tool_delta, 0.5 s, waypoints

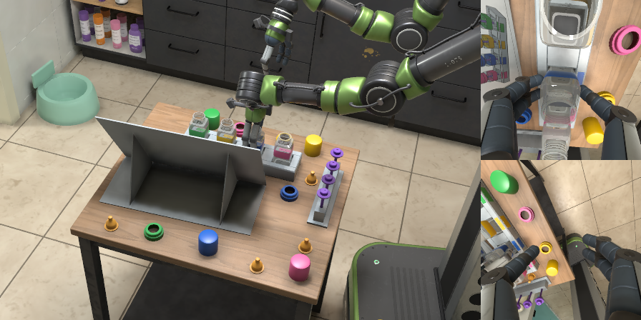R 150 1099 1617, 0 100 0, 58 0 81, 63, tips 0 -41 145, 12 39 146, -12 39 146. L 93 1216 1415, -1 100 -2, 32 2 95, 48, tips 0 32 145, 12 -33 146, -12 -33 146. Base. Camera 1299, 3 68 74, 100 -4 0

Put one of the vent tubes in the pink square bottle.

R500500500500500500499t500501500i500500500m500500500 L485496423500500490515t500509500i500493500m500493500 B500500500
